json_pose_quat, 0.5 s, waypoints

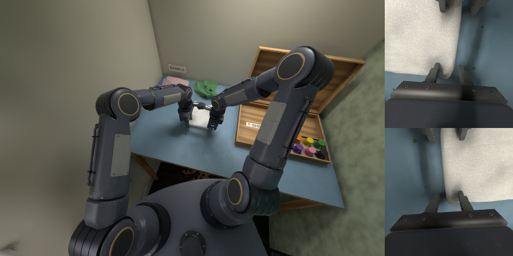R 443 -231 24, 6 11 -99, 86 -50 0, 46. L 512 -126 23, -6 -10 -99, -86 50 0, 46. Base. Head -15 57. Camera 41 -19 706, 52 -14 -84, -26 -97 0
{"right": {"position": [0.443, -0.231, 0.024], "rotation": [0.030, -0.865, -0.498, -0.053], "gripper": 0.046}, "left": {"position": [0.512, -0.126, 0.023], "rotation": [0.050, 0.497, -0.866, 0.030], "gripper": 0.046}, "base": [0.000, 0.000, 0.000], "head": [-0.261, 0.995]}

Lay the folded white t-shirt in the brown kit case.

{"right": {"position": [0.448, -0.233, 0.023], "rotation": [0.031, -0.865, -0.498, -0.053], "gripper": 0.030}, "left": {"position": [0.516, -0.129, 0.021], "gripper": 0.028}, "head": [-0.259, 0.995]}
